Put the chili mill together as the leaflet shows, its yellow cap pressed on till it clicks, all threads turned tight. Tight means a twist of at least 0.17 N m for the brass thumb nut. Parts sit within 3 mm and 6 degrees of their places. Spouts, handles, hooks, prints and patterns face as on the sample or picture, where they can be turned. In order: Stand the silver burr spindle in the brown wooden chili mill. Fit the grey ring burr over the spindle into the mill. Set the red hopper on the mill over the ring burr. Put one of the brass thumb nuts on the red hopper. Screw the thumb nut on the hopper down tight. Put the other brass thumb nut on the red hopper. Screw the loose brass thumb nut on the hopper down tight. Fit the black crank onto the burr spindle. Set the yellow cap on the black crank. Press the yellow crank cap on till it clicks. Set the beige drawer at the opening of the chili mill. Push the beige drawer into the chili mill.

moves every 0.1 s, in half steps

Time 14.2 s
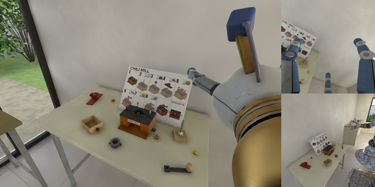C528 R549518304544506590590501456142t500418647i571541647m429541647e451479228

hold
R500494500
R500480500e500482500
R500464500e500464500
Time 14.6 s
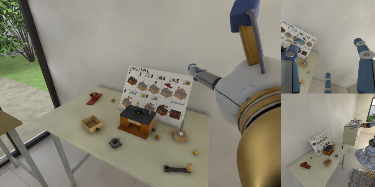C528 R549515304544506590590501456142t500418647i571541647m429541647e450478228

R500454500e498458500
R500452500e496460498
R500454500e498460498
R500466500e504458502
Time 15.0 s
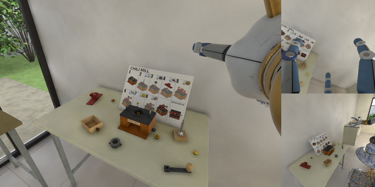C528 R549505304544506590590501456142t500418647i571541647m429541647e450469228

R500484500e507468505
hold
hold
hold
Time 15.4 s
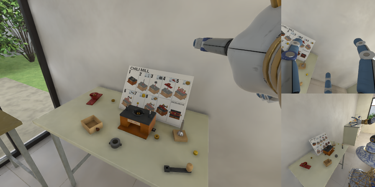C528 R549504304544506590590501456142t500418647i571541647m429541647e451464228

hold
hold
B502504500
B505513500
B509523500
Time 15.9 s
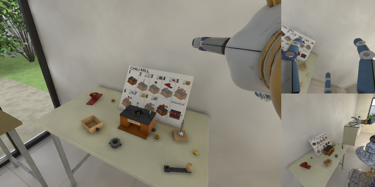C528 R548504306544506590590501456142t500418647i571541647m429541647e449465230

B513532501
B516540501
B519547501
B521552500
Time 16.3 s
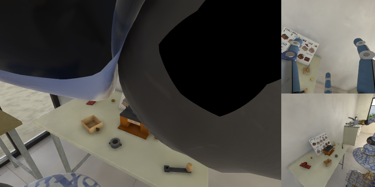C528 R537504321544506590590501456142t500418647i571541647m429541647e438465244

B523558500
B524560501
B525562501
B525562501
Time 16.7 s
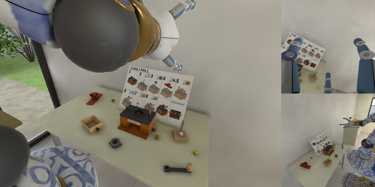C528 R519504343544506590590501456142t500418647i571541647m429541647e421465267

B524560501
B522557501
B520552500
B518546500
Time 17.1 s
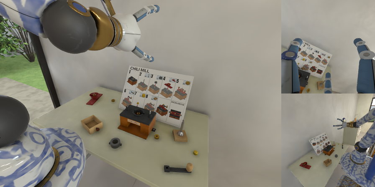C528 R502504365543506590590501456142t500418647i571541647m429541647e405465288

B516539501
B512530501
B508521500
B505511500
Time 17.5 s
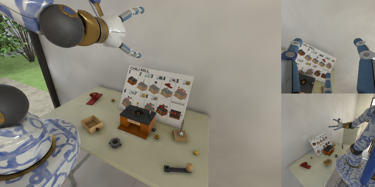C528 R493504377543506590590501457142t500418647i571541647m429541647e395465300

hold
hold
hold
hold
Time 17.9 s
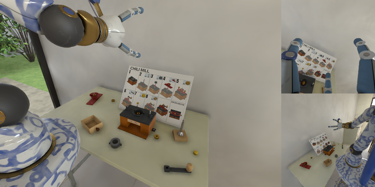C528 R493504377543506590590501457142t500418647i571541647m429541647e395465300

hold
hold
hold
hold
R512512500490498501500t500505500i495497500m505497500
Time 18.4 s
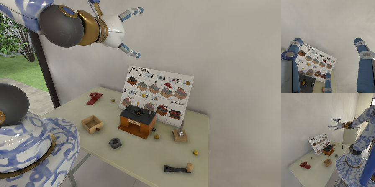C528 R493504377543506590590501457142t500418647i571541647m429541647e395465300

R525528497477494503500t500511500i491495500m509495500
R543548497465490506500t500511500i490494500m510494500
R557566497453488506500t500509499i491495499m509495499
R565576496445488505500t500507500i491495500m509495500
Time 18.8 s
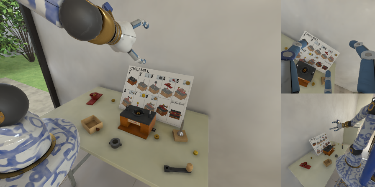C528 R501515377536530588593494464122t500431647i559534647m441534647e406461306

R569580497441490505500t500505500i490494500m510495500
R569582497441490501500t500506500i490494500m510494500
R569582497444488497500t500507500i490494500m510494500
R569582497446488495500t500508500i490494500m510494500
